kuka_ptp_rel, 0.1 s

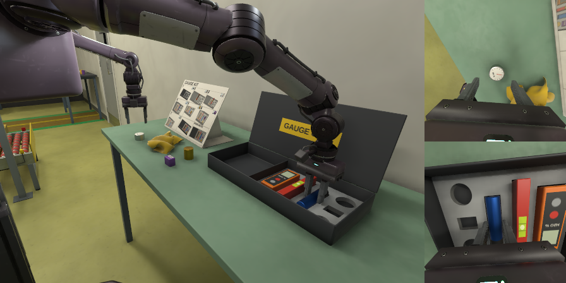R joints 77 36 -123 30 -57 28 104, 570 -488 851, 0 0 -100, 15 99 0, 29. L joints 86 60 -107 89 -70 -2 -7, 483 361 917, 0 1 -100, 81 -59 -1, 71. Torso joints 820. Base. Camera -37 -673 1229, 67 66 -36, 70 -71 1

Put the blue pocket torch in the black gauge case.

R: PTP_REL {A1 -0.04, A2 0.02, A3 0.12, A4 -0.02, A5 0.05, A6 -0.14, A7 0.18}
R: GRIP(0.1)
